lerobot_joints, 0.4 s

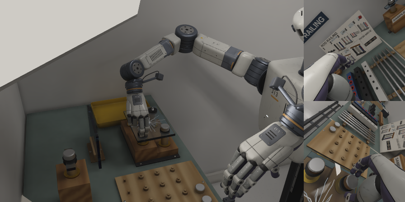R joints 111 52 -117 89 136 -61 -63, 551 -221 927, 0 -1 -100, 8 100 -1, 43, tips 15 18 124, 23 76 126, 6 76 125, -10 41 64, -22 39 59. L joints 106 68 -62 116 87 -101 46, 460 305 1137, 0 0 -100, -100 0 0, 96, tips 15 12 123, 21 -106 124, 4 -106 125, -13 -107 122, -28 -104 102. Torso joints 595. Base. Camera 798 692 1596, -26 -83 -50, -96 30 0
{"right_j1.pos": 111.4, "right_j2.pos": 51.6, "right_j3.pos": -116.5, "right_j4.pos": 89.1, "right_j5.pos": 135.5, "right_j6.pos": -61.1, "right_j7.pos": -62.7, "right_grip.pos": 45, "right_thumb_x.pos": 15.2, "right_thumb_y.pos": 17.9, "right_thumb_z.pos": 124.2, "right_index_x.pos": 23.4, "right_index_y.pos": 76.0, "right_index_z.pos": 125.8, "right_middle_x.pos": 6.2, "right_middle_y.pos": 76.0, "right_middle_z.pos": 125.3, "right_ring_x.pos": -9.8, "right_ring_y.pos": 40.6, "right_ring_z.pos": 63.6, "right_little_x.pos": -21.6, "right_little_y.pos": 39.3, "right_little_z.pos": 58.9, "left_j1.pos": 105.7, "left_j2.pos": 67.9, "left_j3.pos": -61.6, "left_j4.pos": 116.3, "left_j5.pos": 86.7, "left_j6.pos": -101.1, "left_j7.pos": 46.1, "left_grip.pos": 100, "left_thumb_x.pos": 15.1, "left_thumb_y.pos": 12.0, "left_thumb_z.pos": 123.1, "left_index_x.pos": 21.1, "left_index_y.pos": -105.7, "left_index_z.pos": 124.2, "left_middle_x.pos": 4.0, "left_middle_y.pos": -106.2, "left_middle_z.pos": 125.3, "left_ring_x.pos": -12.5, "left_ring_y.pos": -106.9, "left_ring_z.pos": 121.5, "left_little_x.pos": -28.1, "left_little_y.pos": -104.4, "left_little_z.pos": 102.2, "t1.pos": 595.3, "forward.pos": 0.0, "left.pos": 0.0, "turn_left.pos": 0.0}

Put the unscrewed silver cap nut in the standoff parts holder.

{"right_j1.pos": 127.3, "right_j2.pos": 54.6, "right_j3.pos": -134.0, "right_j4.pos": 107.2, "right_j5.pos": 109.1, "right_j6.pos": -36.1, "right_j7.pos": -3.6, "right_grip.pos": 45, "right_thumb_x.pos": 15.4, "right_thumb_y.pos": 17.7, "right_thumb_z.pos": 124.2, "right_index_x.pos": 23.6, "right_index_y.pos": 76.4, "right_index_z.pos": 125.7, "right_middle_x.pos": 6.2, "right_middle_y.pos": 76.0, "right_middle_z.pos": 125.3, "right_ring_x.pos": -9.9, "right_ring_y.pos": 40.9, "right_ring_z.pos": 65.1, "right_little_x.pos": -20.7, "right_little_y.pos": 38.7, "right_little_z.pos": 59.6, "left_j1.pos": 105.7, "left_j2.pos": 67.9, "left_j3.pos": -61.6, "left_j4.pos": 116.3, "left_j5.pos": 86.7, "left_j6.pos": -101.1, "left_j7.pos": 46.2, "left_grip.pos": 100, "left_thumb_x.pos": 15.1, "left_thumb_y.pos": 12.0, "left_thumb_z.pos": 123.1, "left_index_x.pos": 21.1, "left_index_y.pos": -105.7, "left_index_z.pos": 124.2, "left_middle_x.pos": 4.0, "left_middle_y.pos": -106.2, "left_middle_z.pos": 125.3, "left_ring_x.pos": -12.5, "left_ring_y.pos": -106.9, "left_ring_z.pos": 121.5, "left_little_x.pos": -28.1, "left_little_y.pos": -104.4, "left_little_z.pos": 102.2, "t1.pos": 595.4, "forward.pos": 0.0, "left.pos": 0.1, "turn_left.pos": 0.0}
